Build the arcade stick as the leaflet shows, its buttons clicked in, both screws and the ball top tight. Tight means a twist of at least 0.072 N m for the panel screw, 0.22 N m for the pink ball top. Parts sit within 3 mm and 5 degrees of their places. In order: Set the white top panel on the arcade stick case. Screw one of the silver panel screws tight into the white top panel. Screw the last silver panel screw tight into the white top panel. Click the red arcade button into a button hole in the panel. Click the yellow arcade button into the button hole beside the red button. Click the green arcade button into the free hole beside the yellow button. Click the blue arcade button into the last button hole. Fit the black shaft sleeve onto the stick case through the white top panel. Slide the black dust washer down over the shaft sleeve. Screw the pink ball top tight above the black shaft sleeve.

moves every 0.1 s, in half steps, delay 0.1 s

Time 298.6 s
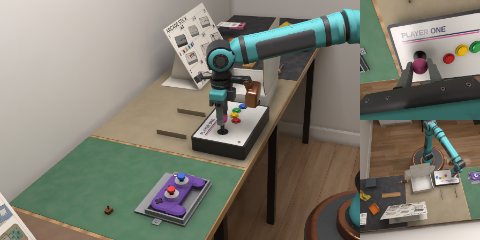C530 R520689560500600500552500585033

R502498501500630500500
R502498501499630502500
R502498501499630502500
R502498501499632502500
R502498501500632500500
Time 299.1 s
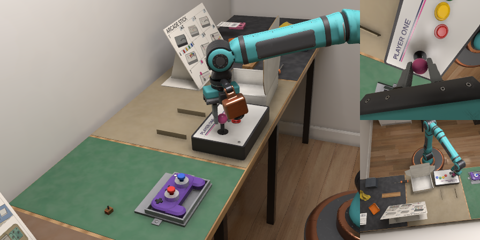C530 R520689560500600500600500500033

R504498501499630502500
R504498501499630502500
R504498501500630500500
R504498501502632501500
R504498501502630501500
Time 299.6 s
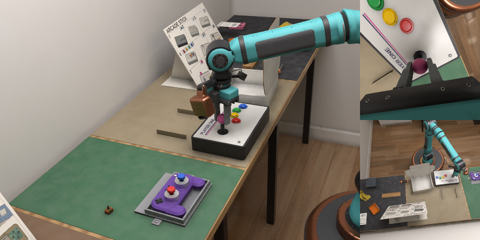C530 R520689560500600500552499414033

R504498501502630501500
R504498501502630501500
R504498501500632500500
R504498501500632500500
R504498499500630500500
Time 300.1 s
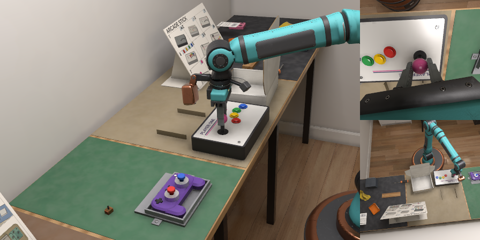C530 R520689560500600499453499412033

R504498499500630500500
R504498499501630498500
R504498499501630498500
R504498499500630500500
R502498501500630500500
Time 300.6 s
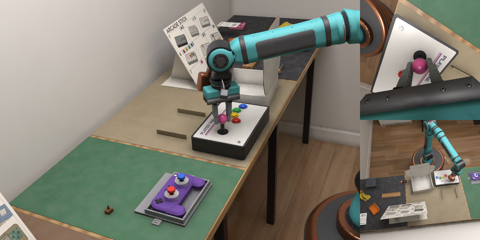C530 R520689561500600500400500494033

R502498501501632498500
R502498501500630500500
R502498499500630500500
R502498499500630500500
R502496499498606499500
